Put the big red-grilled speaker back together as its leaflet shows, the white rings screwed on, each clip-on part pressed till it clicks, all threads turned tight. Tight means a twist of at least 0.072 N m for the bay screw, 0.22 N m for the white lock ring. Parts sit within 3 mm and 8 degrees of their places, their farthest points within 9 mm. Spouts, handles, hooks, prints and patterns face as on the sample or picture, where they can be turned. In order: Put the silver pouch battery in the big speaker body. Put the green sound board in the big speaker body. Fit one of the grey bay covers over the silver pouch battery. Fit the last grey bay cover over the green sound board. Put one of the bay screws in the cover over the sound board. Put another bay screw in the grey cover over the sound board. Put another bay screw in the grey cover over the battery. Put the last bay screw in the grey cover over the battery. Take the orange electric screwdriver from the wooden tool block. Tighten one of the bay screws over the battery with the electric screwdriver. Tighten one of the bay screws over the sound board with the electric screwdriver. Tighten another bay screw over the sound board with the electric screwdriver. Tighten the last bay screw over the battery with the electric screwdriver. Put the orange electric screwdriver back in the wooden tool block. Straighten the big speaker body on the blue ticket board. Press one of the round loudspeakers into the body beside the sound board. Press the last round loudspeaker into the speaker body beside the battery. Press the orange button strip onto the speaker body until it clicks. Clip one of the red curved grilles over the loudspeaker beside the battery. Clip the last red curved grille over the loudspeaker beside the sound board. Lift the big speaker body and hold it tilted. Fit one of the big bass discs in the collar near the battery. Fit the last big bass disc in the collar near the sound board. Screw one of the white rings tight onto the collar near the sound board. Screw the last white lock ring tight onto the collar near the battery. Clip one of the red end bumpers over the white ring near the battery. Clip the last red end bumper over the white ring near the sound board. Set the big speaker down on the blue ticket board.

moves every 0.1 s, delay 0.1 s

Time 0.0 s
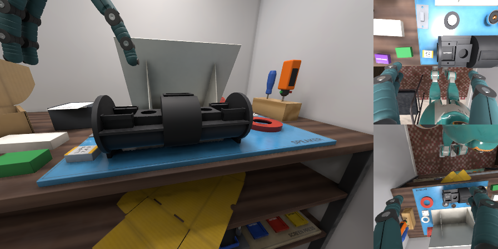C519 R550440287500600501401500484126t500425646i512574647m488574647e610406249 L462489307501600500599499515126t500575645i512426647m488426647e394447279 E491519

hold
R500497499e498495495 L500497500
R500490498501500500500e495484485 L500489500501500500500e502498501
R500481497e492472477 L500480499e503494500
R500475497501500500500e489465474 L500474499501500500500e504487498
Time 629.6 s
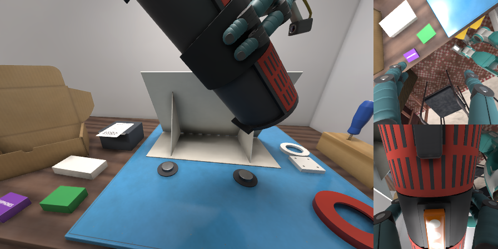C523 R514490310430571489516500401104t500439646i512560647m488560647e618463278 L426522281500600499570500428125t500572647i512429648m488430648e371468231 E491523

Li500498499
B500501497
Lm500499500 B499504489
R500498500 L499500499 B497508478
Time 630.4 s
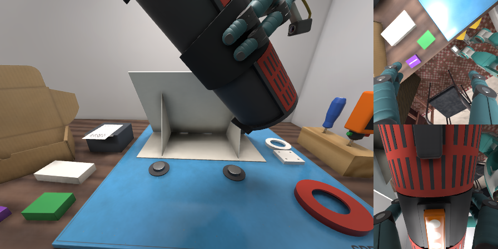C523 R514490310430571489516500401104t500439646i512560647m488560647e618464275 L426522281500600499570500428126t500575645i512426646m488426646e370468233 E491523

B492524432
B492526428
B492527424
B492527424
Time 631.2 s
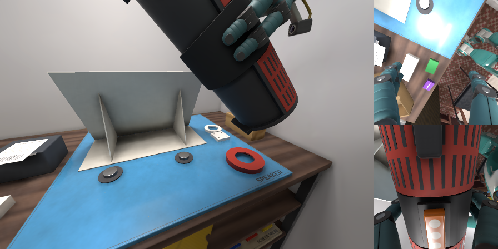C523 R514490310430571489516500401104t500439646i512560647m488560647e618464274 L426522281500600499570500428126t500575645i512426646m488426646e370468233 E491523

B494519447
B495515456
B496512466
B497508478
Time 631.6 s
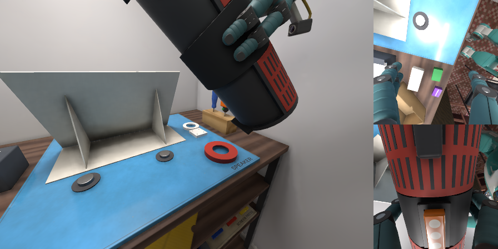C523 R514490310430571489516500401104t500439646i512560647m488560647e618464276 L426522281500600499570500428126t500575645i512426646m488426646e371468232 E491523

B499504490
hold
hold
hold
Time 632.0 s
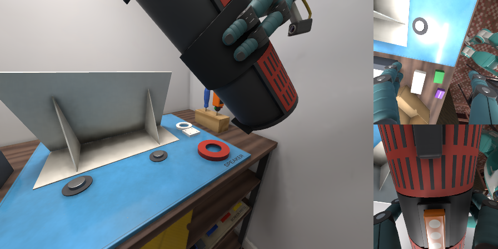C523 R514490310430571489516500401104t500439646i512560647m488560647e618464278 L426522281500600499570500428126t500575645i512426646m488426646e371468230 E491523

hold
hold
hold
hold
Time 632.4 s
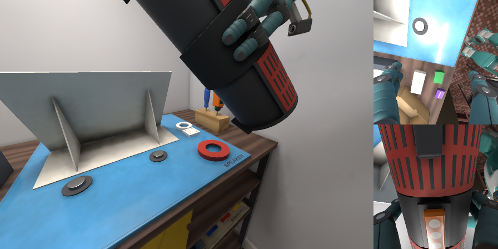C523 R514490310430571489516500401104t500439646i512560647m488560647e618464278 L426522281500600500570500428126t500575645i512426646m488426646e371468230 E491523

L503500503500502500500t500494500i500506500m500506500
L506501506500504500500t500488500i500512500m500512500
L510502510500506500500t500488500i500512500m500512500
L513503515500507500500t500490500i500511500m500511500
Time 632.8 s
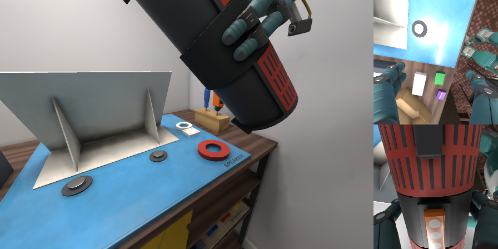C523 R514490310430571489516500401104t500439646i512560647m488560647e618464278 L428522284500600499565499424111t500565646i512437647m488437647e372470234 E491523

L517504519500510500500t500493500i500511500m500511500
L520504523501513500500t500495500i500511500m500511500
L524505527501515500500t500495500i500511500m500511500
L526506529500516500500t500494499i500511497m500511497
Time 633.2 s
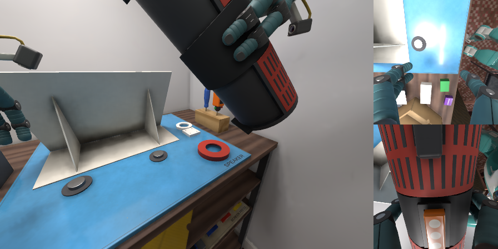C523 R514490310430571489516500401104t500439646i512560647m488560647e618464278 L437524294500600499550500414090t500557646i512450647m488450647e380475246 E491523

L528506530500516500500t500492500i500512493m500511493
L528506531501517500500t500492500i500513487m500513487
L528506532501517500500t500491498i500512487m500512487
L529506532501517500500t500491494i500504493m500504493
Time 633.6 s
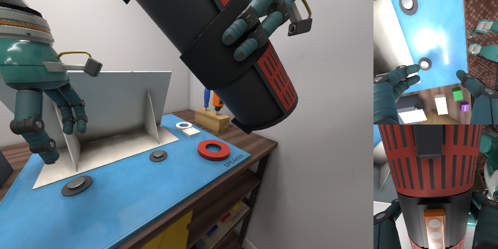C523 R514490310430571489516500401104t500439646i512560647m488560647e618464278 L449527307500600499526499404063t500547645i512467635m488467635e392478260 E491523

L529506532501517499500t500491491i500503496m500503496
L529506532501517499500t500490488i500502498m500502498
L528506532501517500500t500489493i500501499m500501499
L528506531501518500500t500490499i500507497m500507497
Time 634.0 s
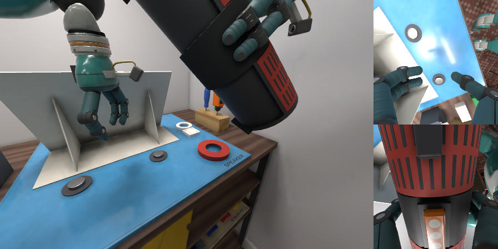C523 R514491310430571489516500401104t500439646i512560647m488560647e618464278 L461530320500600499504499400049t500535635i512470631m488469631e404479268 E491523

L528507531501517500500t500502501i500501500m500501500
L527508530501516500500t500501496
L524512526501514500500t500501495m500498501
L518516520501512500500t500498498i500502499m500503499
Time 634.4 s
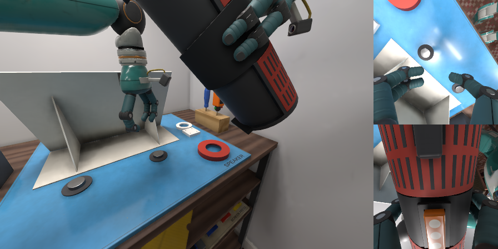C523 R514491310430571489516500401104t500439646i512560647m488560647e617464278 L473533333500600499478499402044t500532632i512471631m488471631e422479277 E491523

L511521513501508500500t500492498i500508497m500508497
L506523506t500500499i500501500m500501500
L502525502501501499500t500501499i500497501m500497501
L500525501
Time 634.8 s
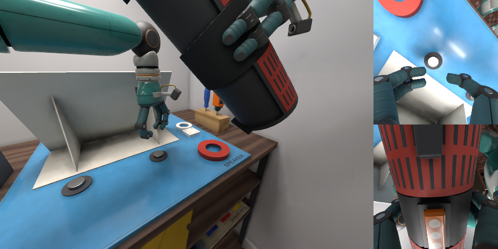C523 R514490310430571489516500401104t500439646i512560647m488560647e617464278 L477544338500600499469499405039t500529629i512474630m488474630e432484278 E491523

L500524500e503508499
L500521499e503507499
L500514499m500499500e502507499
L500511499e502506499
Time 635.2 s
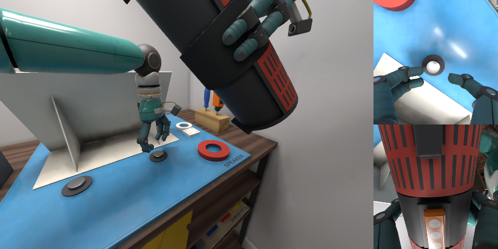C523 R514491310430571489516500401104t500439646i512560647m488560647e618464278 L477553338500600500468500405042t500530629i512471630m488471630e434488278 E491523

L500505500e501503500
hold
hold
L500499500
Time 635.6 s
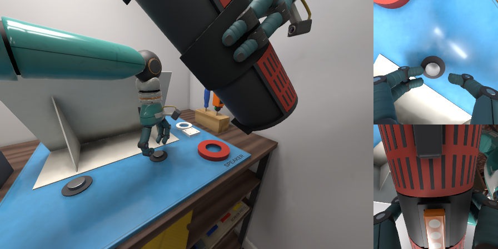C523 R514491310430571489516500401104t500439646i512560647m488560647e618464278 L477555338500600500468500405043t500531629i512471630m488471630e434488278 E491523

hold
hold
hold
L500499499
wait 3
L500502503
L500505505
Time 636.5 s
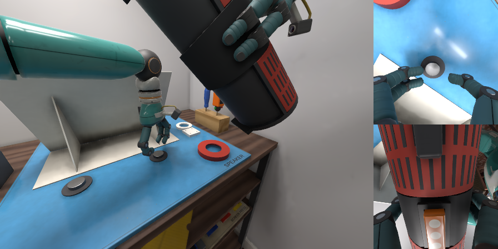C523 R514491310430571489516500401104t500439646i512560647m488560647e618464278 L477555338500600500469500405043t500531629i512471630m488471630e434488278 E491523

L501508504
L500511503
L500513501
L500512500
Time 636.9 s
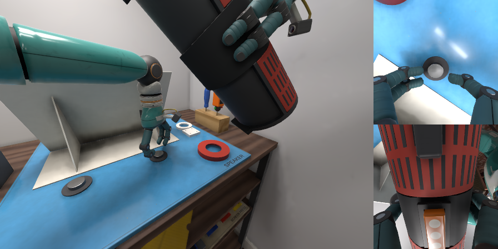C523 R514491310430571489516500401104t500439646i512560647m488560647e618464278 L477559340500600500468500405043t500531629i512471630m488471630e438490277 E491523

L500510500
L500508499
hold
L500501500
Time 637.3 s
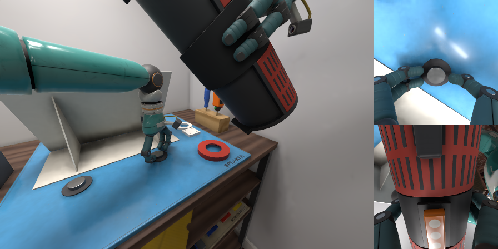C523 R514491310430571489516500401104t500439646i512560647m488560647e617464278 L477563340500600500468500405043t500531629i512471630m488471630e438492277 E491523

hold
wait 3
L500501499
hold
L500501500
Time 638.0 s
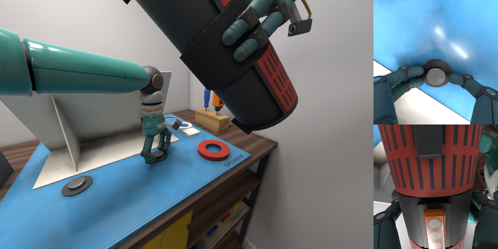C523 R514491310430571489516500401104t500439646i512560647m488560647e618464278 L477563340500600500468500405043t500531629i512471630m488471630e439492277 E491523

hold
hold
hold
Lt500494500i500505500m500505500
L500501500
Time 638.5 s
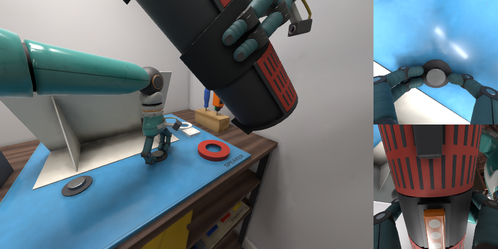C523 R514491310430571489516500401104t500439646i512560647m488560647e618464278 L477564340500600500468500405042t500530629i512471630m488471630e439492277 E491523

Li500505500m500505500
L500501499t500497500i500505500m500505500
Li500505500m500505500
Lt500498500i500505500m500505500
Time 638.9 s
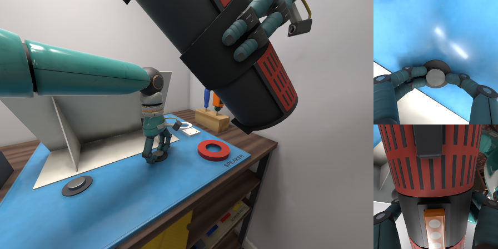C523 R514491310430571489516500401104t500439646i512560647m488560647e618464278 L478564340500600500468500405029t500524629i512478630m488478630e439492277 E491523

Lt500497500i500505500m500505500
Lt500501500i500501500m500501500
Lt500499499i500501499m500501499
Lt500498499i500502499m500502499
hold
Lt500496499i500504499m500503499
hold
Lm500504499
hold
L500498500
L500494499
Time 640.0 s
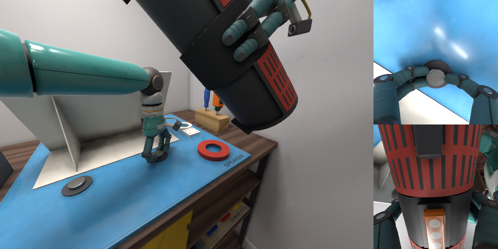C523 R514491310430571489516500401104t500439646i512560647m488560647e618464278 L478564340500600500468500405026t500524629i512480631m488480630e439492277 E491523

L502487496
L506480489
L507476482
L505473477500499498500
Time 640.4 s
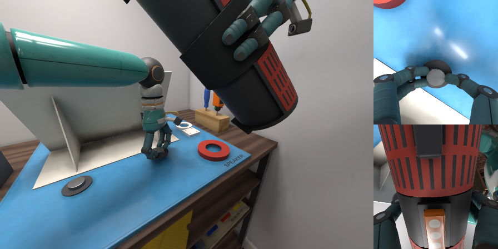C523 R514490310430571489516500401104t500439646i512560647m488560647e618464278 L480556336500600500468500405026t500524629i512481631m488480630e433490277 E491523

L495471473500499495500
L480471468501498491500
L470470464501498488500
L467471463501498488500e438495470
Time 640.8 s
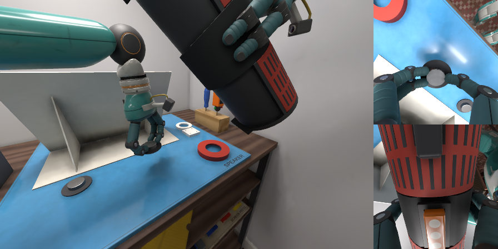C523 R514491310430571489516500401104t500439646i512560647m488560647e618464278 L473543322512599503471506404026t500524629i512481631m488480630e411489270 E491523

R499500500 L468470464501498488500
R496505501 L468470464500498487500
R490512503 L468471464500498487500
R484521506 L467471464501498487500
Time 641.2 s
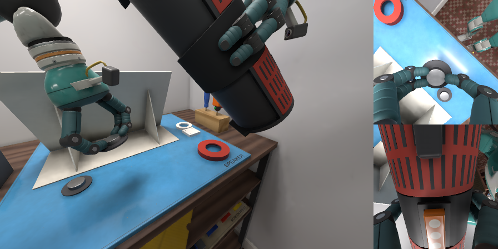C523 R512494311430571489516500401104t500439646i512560647m488560647e616465280 L459530307530595505477513404026t500524629i512481631m488480630e387486253 E491523

R478531508500500499500 L468469467500498487500
R472539510 L470465473500498486500
R469542510501501499500 L476459485500498485500
R469542510 L485454503500498484500
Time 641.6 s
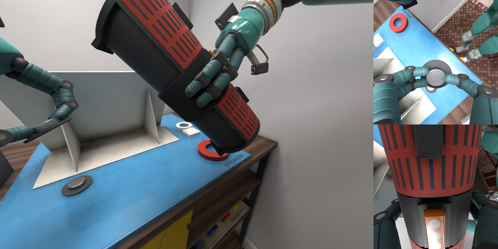C523 R500511315431571489516500401104t500439646i512560647m488560647e607474287 L447514296550586508483518403026t500524629i512481631m488480630e373480234 E491523

R471538507 L493452517500498485500
R474531503 L499454526500498486500
R480521499 L507463528501498488500
R487513498 L514479525501498491500
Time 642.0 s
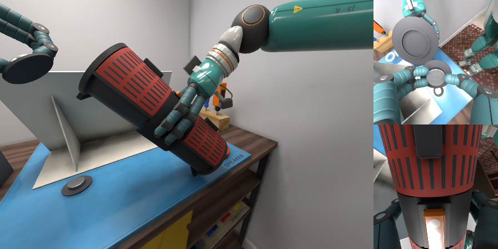C523 R488526317431572489516500401104t500439646i512560647m488560647e596482291 L447494306567574510491522403026t500524629i512481631m488480630e375478238 E491523

R493506499 L519496518500499494500
L521510510
L518515504
R501497499 L513512501
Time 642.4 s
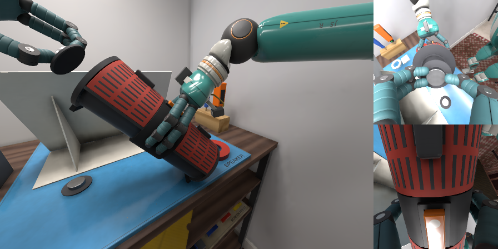C523 R486528317431572490515501401104t500439646i512560647m488560647e595484291 L455496311570570510492522403026t500524629i512481631m488480630e379482244 E491523

L507508500
hold
hold
hold
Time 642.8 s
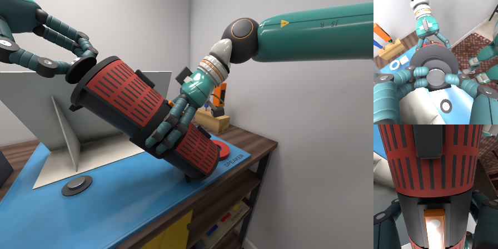C523 R486528317431572490515501401104t500439646i512560647m488560647e595484292 L457498311570570511493522403026t500524629i512481631m488480630e379483245 E491523

hold
R501497500
L500500499500500499500
R501497500
R501497500
hold
